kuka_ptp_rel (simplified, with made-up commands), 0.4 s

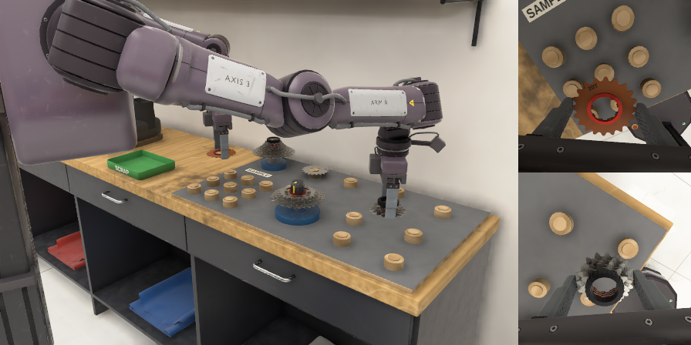R joints 66 0 -22 22 -78 -69 -60, 643 -115 912, 0 0 -100, -55 -84 0, 73. L joints 99 68 -118 97 -70 1 110, 454 387 922, 0 -1 -100, -16 -99 0, 81. Torso joints 794. Base. Camera -7 -857 1355, 39 85 -36, 90 -43 -2

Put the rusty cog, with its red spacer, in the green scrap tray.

R: PTP_REL {A1 -0.02, A2 0.02, A3 -0.04, A4 -0.08, A5 0.21, A6 0.07, A7 -0.23}
R: GRIP(63.5)
L: PTP_REL {A1 0.68, A2 12.35, A3 -0.64, A4 -2.82, A5 -0.88, A6 -0.57, A7 -15.89}
L: GRIP(71.3)
